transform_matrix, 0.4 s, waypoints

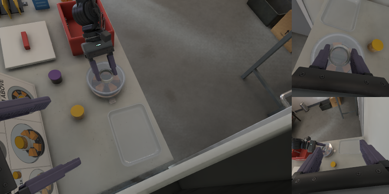R 375 106 1192, -22 81 -55, 97 16 -17, 94. L 109 269 888, 71 6 -70, 9 -100 0, 52. Camera 485 156 1497, -36 31 -88, 39 91 16
right matrix: 0.050 0.974 -0.222 0.375 0.568 0.155 0.808 0.106 0.822 -0.166 -0.545 1.192; gripper: 0.094
left matrix: 0.701 0.092 0.707 0.109 0.067 -0.996 0.063 0.269 0.710 0.003 -0.704 0.888; gripper: 0.052

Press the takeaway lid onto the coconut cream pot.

right matrix: 0.050 0.974 -0.221 0.375 0.568 0.155 0.808 0.106 0.821 -0.166 -0.546 1.193
left matrix: 0.715 0.089 0.694 0.109 0.063 -0.996 0.064 0.269 0.697 -0.002 -0.717 0.892; gripper: 0.044
